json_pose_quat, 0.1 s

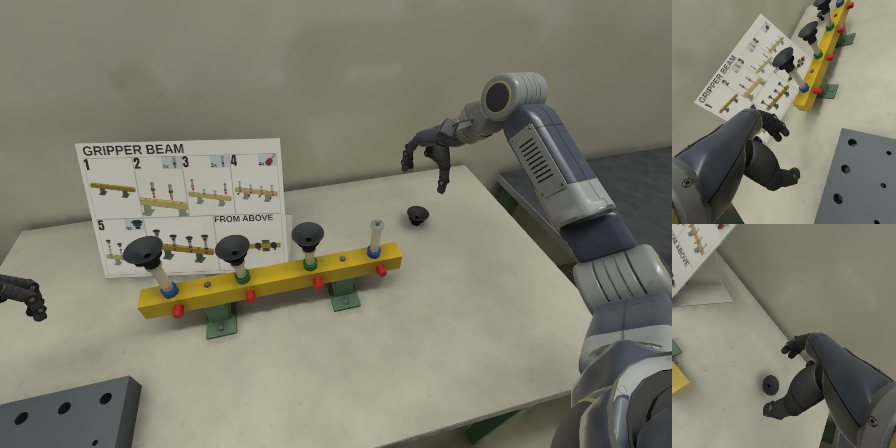R 614 -328 204, -1 0 -100, 93 36 0, 83, tips 15 -2 124, 24 96 125, 7 96 125, -10 40 66, -21 39 59. L 422 381 192, 0 0 -100, -77 64 0, 52, tips 15 -13 124, 24 -81 125, 6 -80 125, -10 -40 66, -21 -39 60. Base. Head -13 45. Camera 113 -18 616, 69 -16 -71, -23 -97 0
{"right": {"position": [0.614, -0.328, 0.204], "rotation": [0.004, -0.566, -0.824, 0.000], "gripper": 0.083, "thumb": [0.015, -0.002, 0.124], "index": [0.024, 0.096, 0.125], "middle": [0.007, 0.096, 0.125], "ring": [-0.010, 0.040, 0.066], "little": [-0.021, 0.039, 0.059]}, "left": {"position": [0.422, 0.381, 0.192], "rotation": [0.002, 0.422, -0.907, 0.000], "gripper": 0.052, "thumb": [0.015, -0.013, 0.124], "index": [0.024, -0.081, 0.125], "middle": [0.006, -0.080, 0.125], "ring": [-0.010, -0.040, 0.066], "little": [-0.021, -0.039, 0.060]}, "base": [0.000, 0.000, 0.000], "head": [-0.227, 0.784]}

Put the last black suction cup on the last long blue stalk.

{"right": {"position": [0.634, -0.343, 0.162], "rotation": [0.000, -0.619, -0.785, -0.002]}, "left": {"thumb": [0.015, -0.014, 0.124]}, "head": [-0.225, 0.784]}
